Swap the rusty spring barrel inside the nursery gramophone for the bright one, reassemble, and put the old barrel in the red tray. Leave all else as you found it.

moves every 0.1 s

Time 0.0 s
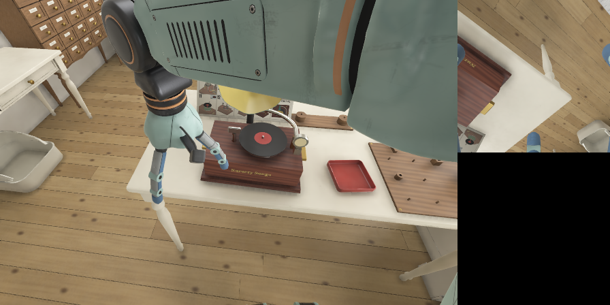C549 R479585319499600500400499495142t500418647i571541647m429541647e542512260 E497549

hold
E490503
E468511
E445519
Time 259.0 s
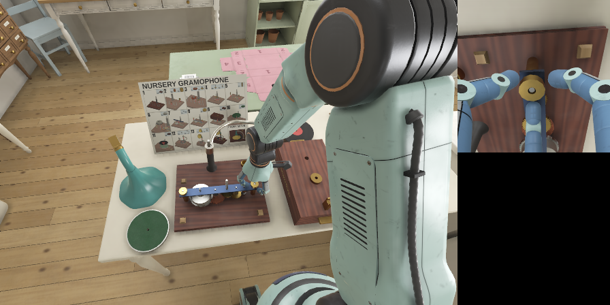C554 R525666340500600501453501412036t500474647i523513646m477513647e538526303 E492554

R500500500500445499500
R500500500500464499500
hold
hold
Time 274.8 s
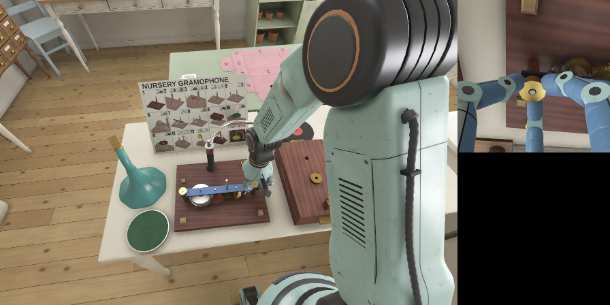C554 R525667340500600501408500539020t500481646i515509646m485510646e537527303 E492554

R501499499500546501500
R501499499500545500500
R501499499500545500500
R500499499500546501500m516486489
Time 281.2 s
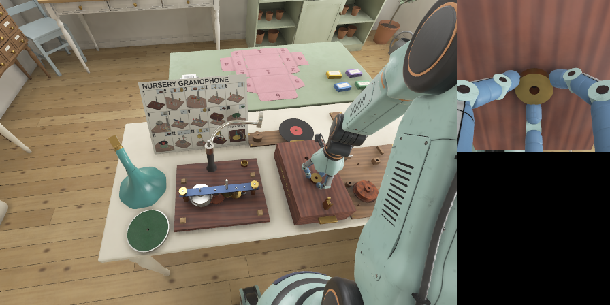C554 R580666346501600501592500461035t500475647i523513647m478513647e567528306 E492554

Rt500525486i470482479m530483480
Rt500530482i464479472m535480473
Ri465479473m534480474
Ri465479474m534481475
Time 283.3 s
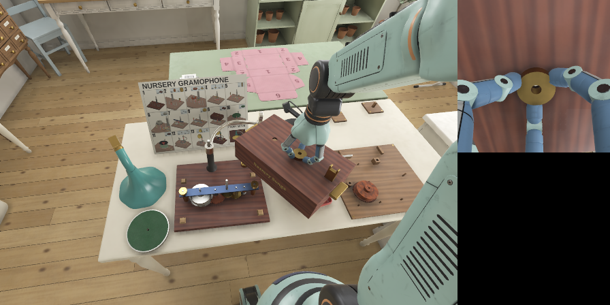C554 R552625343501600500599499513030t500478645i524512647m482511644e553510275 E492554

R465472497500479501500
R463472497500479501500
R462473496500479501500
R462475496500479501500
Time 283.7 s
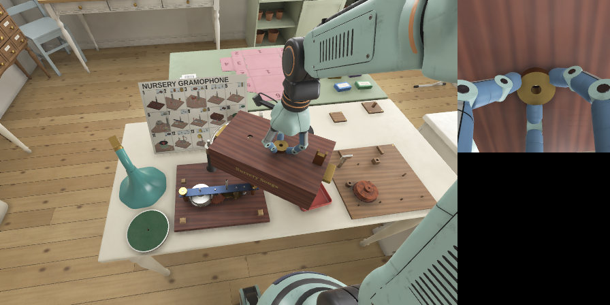C554 R536613341501600500590499544030t500478645i524512647m482511644e551508268 E492554

R461478497500479501500
R459481497500480501500t501524487i464482475m527486483
R457484496500480501500
R457491496500480501500
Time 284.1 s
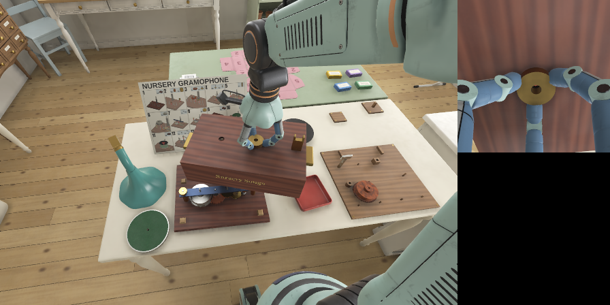C554 R518606340501600500572499570030t500478645i524512647m482511644e548507267 E492554

R457500496500481501500
R462513497500482501500t501524487i463482474
R469525497500483501500
R479533498499486502500
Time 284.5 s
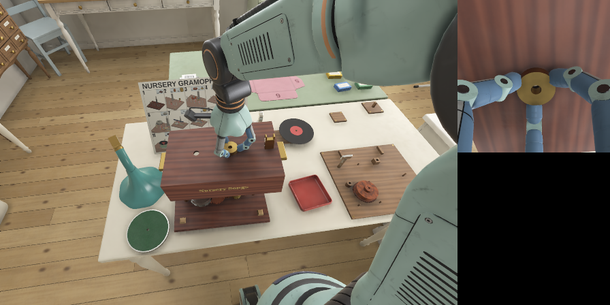C554 R503614338501600500551499586030t500478645i524512647m482511644e543510272 E492554

R488534498499489502500
R495529499500491501500
R499520500501494501500
R501509499500497501500
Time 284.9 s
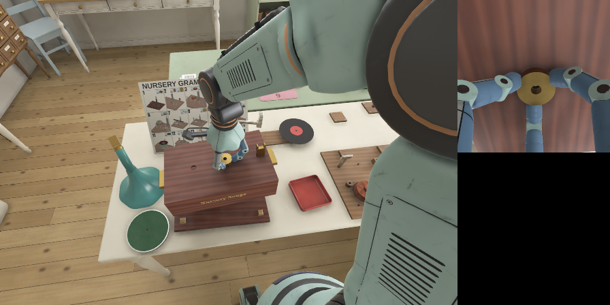C554 R500626338500600500540500591030t500478645i523512647m482511644e538512278 E492554

R501502499t501524487m527486484
hold
hold
R501502499502505505500t501524487i464482474m526487484
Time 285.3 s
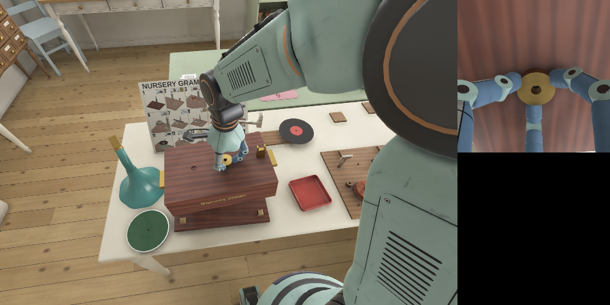C554 R500627338499600500541500591030t500478645i523512647m482511645e538513279 E492554

R503509497504510508500t501523488m526487485
R503521497503508506500t501523488i464483475
R501530498t501523488
R499534500t501523488i464481473
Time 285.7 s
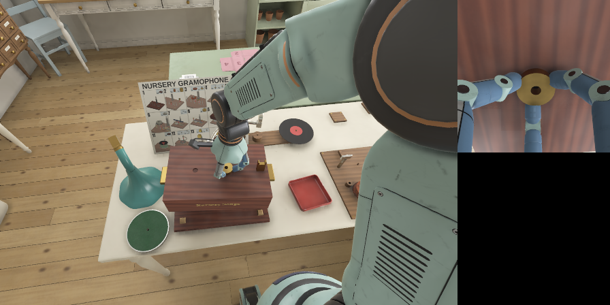C554 R501638337493600504549500587030t500478645i522513646m480510645e538513281 E492554

R500533500t501523488m527488485
R501527500t501523488i465481474m527489485
R501519499t501523488i466481475
R500509499t501523488
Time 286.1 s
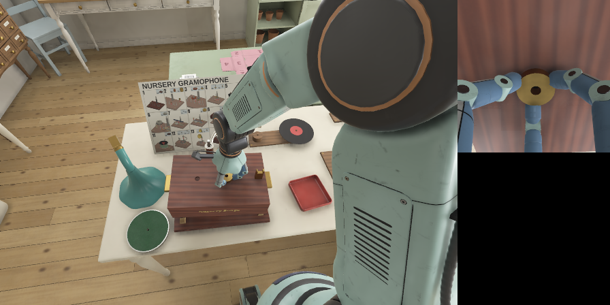C554 R501649337493600504549500587030t500478645i522513646m480510645e533518289 E492554

Rt501523488i465481474
R500498500t501523488
Rt501523488
Rt501523488
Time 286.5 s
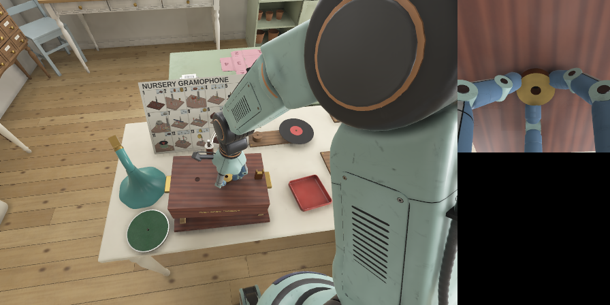C554 R501649337493600504549500587030t500478645i522513646m481510645e533519289 E492554

R500500500500498500500t501523488m527489485
R500503500500496499500t501523488
R500504500500496498500t501523488m527490485
R500503500t501522488i466481474
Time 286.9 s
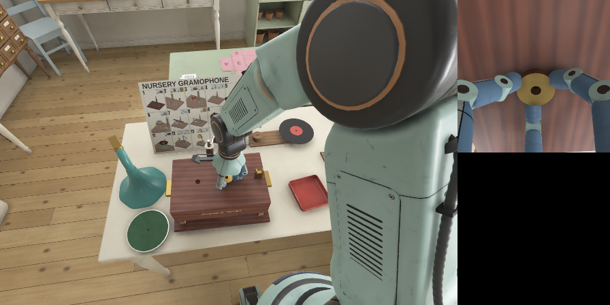C554 R501651337496600503545499590031t500478645i522513646m481511645e532520291 E492554

R500502500t501522488
R500502499500500501500t501523488i465480474
R500503499t501523487i464480472m528489484
R500504500t501524487
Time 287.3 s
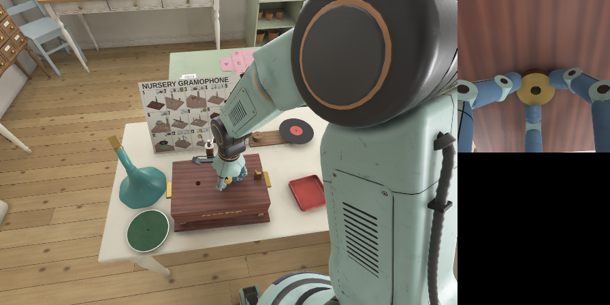C554 R501653337495600503544499590030t500478645i522513646m481511645e531520292 E492554

R500504500t501523487i465481473
R500503500t501523487
R500503500t501523487
R500504500t501524487i463479471
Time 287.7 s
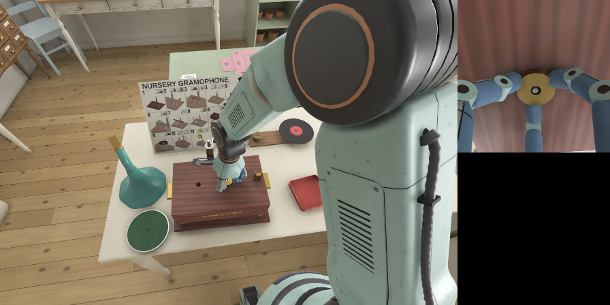C554 R501656338495600503545499590030t500478645i522513646m481511645e530522293 E492554

R500504499t501524487i462479470m529489484
R501504499t501524487i463479471
R501504499t501524487i464480472
R500504500t501524487m528489484
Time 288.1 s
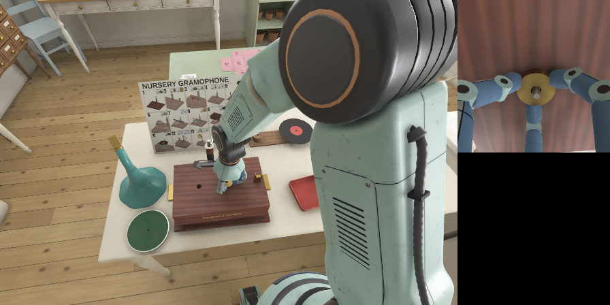C554 R501658337495600503545499590030t500478645i522513646m481511645e530523295 E492554

R500503500t501523487
R500502500t501523488
R500503500t502523487
R500503500t502524487
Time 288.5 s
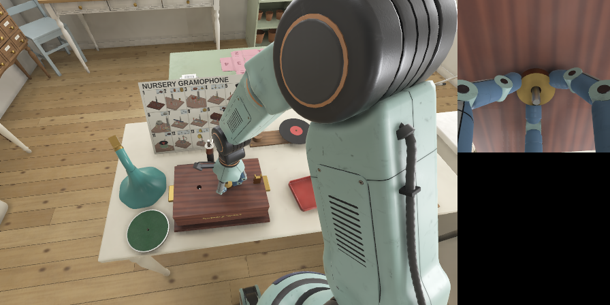C554 R501661338495600503545499590030t500478645i522513646m481511645e529524296 E492554

R500503500t502523488
R500502500t502523487
Rt502523488m528490485
R500498500t502524488i463479471
Rt502524487
Rt502523487
Rt502524487i464479471
Rt502523488
Rt502523487
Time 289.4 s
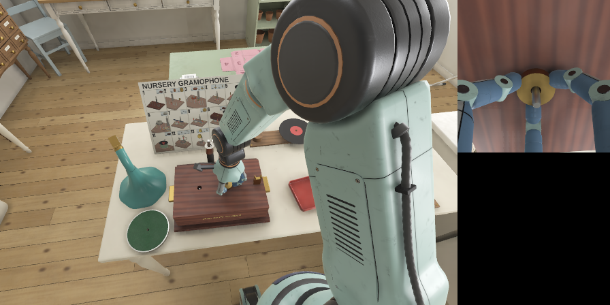C554 R501661337495600503545499589030t500478645i522513646m481511645e528525297 E492554

R500500500500500500500t501514494i477487487m516494493
Rt500501500i497499500m502499500
Rt500498500i501501500m498501500
Rt500496500i503502500m497502500
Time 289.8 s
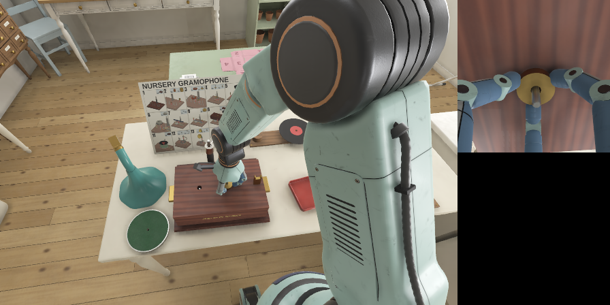C554 R501661338496600503545499589034t500476646i524514647m479511646e528525297 E492554

R500494500t500491500i507504499m492505500
R500481500t500490500i507505499m490506501
R499469500500493500500i505503500m493505501
R498461503500479500500t500497501i501501501
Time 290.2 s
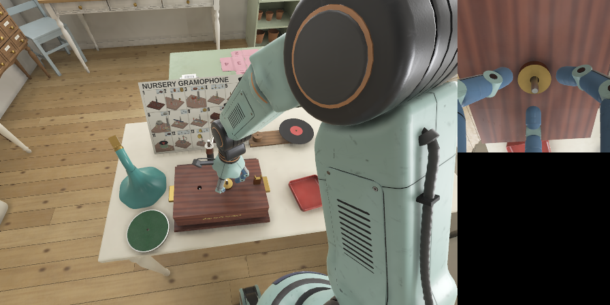C554 R501654338495600503541499591053t500466646i530518646m471517646e531521292 E492554

R496460508500465499500
R493465515501453499500i499499500
R491473519501448499500
R489479522500446498500
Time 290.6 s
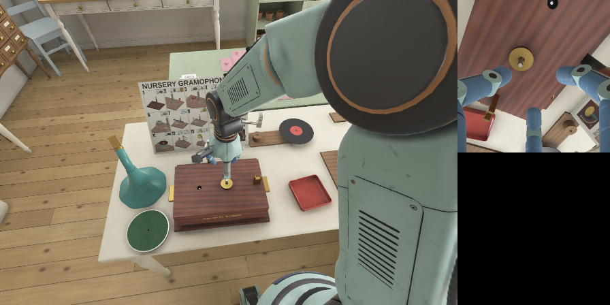C554 R498638343495600502478497598053t500465647i530517647m470518646e534517287 E492554

R488484524500445498500
R487488525501446499500
R487491526501446499500
R486494527501447499500
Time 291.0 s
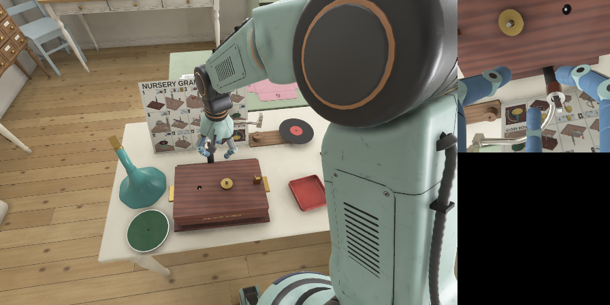C554 R493632354497600499413498549053t500465647i530517647m470518646e531521293 E492554

R485497528501447499500
R485502530501448499500
R486507527501455499500
R490512519501466500500
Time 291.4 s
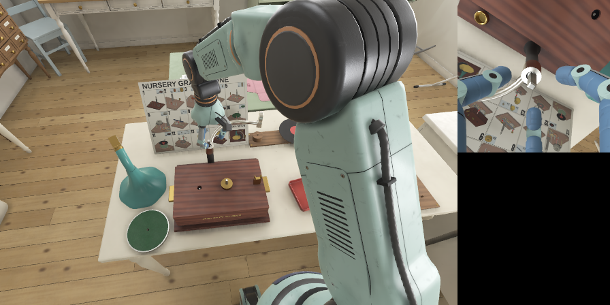C554 R486633366500600499403499476053t500465647i530517647m470518646e526529301 E492554

R494511510501478500500
R498506504501490500500
hold
hold
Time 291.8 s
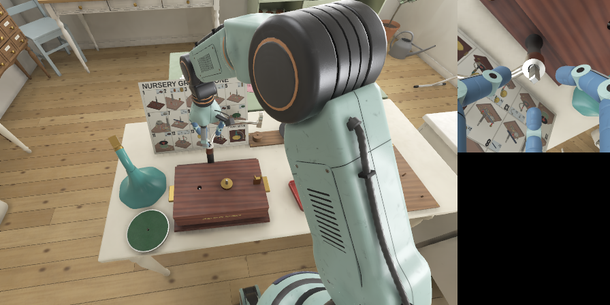C554 R485636369500600500410500457053t500465647i530517647m470518646e524532304 E492554

R500500500
R500505500
R499514500
R499522500
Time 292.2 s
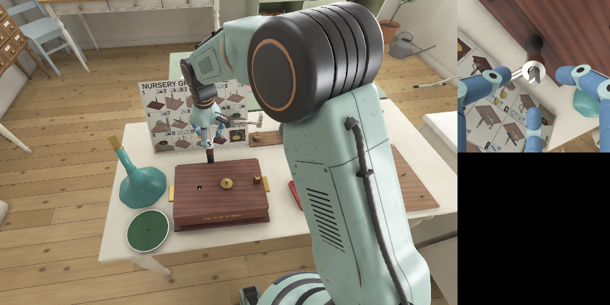C554 R485639369500600500410500457053t500465647i530517647m470518646e523533305 E492554

R499528500500501500500
R499529500
R500525500
R500517500
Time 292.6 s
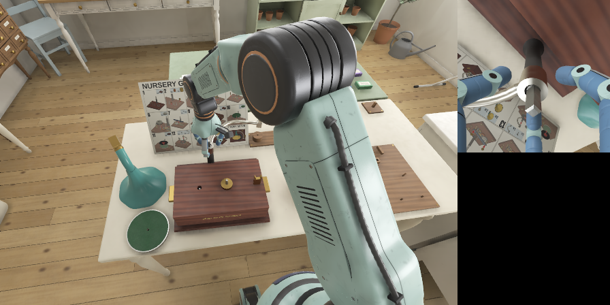C554 R484650369500600500409500458053t500465647i530517647m470518646e521538308 E492554

hold
hold
R500500499
hold
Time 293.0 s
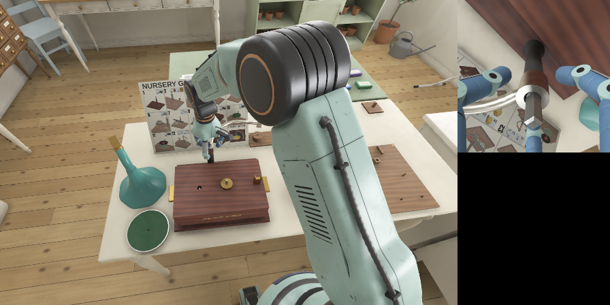C554 R484652369500600500409500458053t500465647i530517647m470518646e521538309 E492554

R500500500t500506500i496498500m504498500
hold
Rt500506500i496498500m504498500
Rt500506500i496497500m504497500
